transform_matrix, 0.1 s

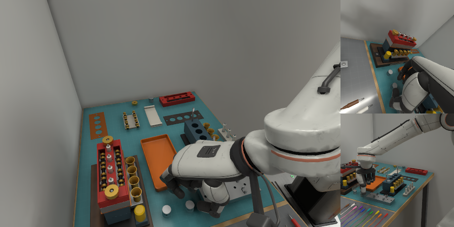R 624 224 30, 0 0 -100, 76 -66 0, 16, tips 24 40 155, 24 94 157, 9 62 105, -14 58 94, -31 55 85. Base. Camera 713 451 462, -13 -80 -59, -99 15 1
matrix: 0.656 0.755 -0.001 0.624 0.755 -0.656 0.002 0.224 0.002 -0.002 -1.000 0.030; gripper: 0.016; thumb: 0.024 0.040 0.155; index: 0.024 0.094 0.157; middle: 0.009 0.062 0.105; ring: -0.014 0.058 0.094; little: -0.031 0.055 0.085
base: 0.000 0.000 0.000

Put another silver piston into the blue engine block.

matrix: 0.655 0.756 -0.001 0.624 0.756 -0.655 0.004 0.223 0.002 -0.003 -1.000 0.030; gripper: 0.017; index: 0.025 0.094 0.156; middle: 0.009 0.062 0.106; ring: -0.015 0.058 0.093; little: -0.030 0.055 0.085
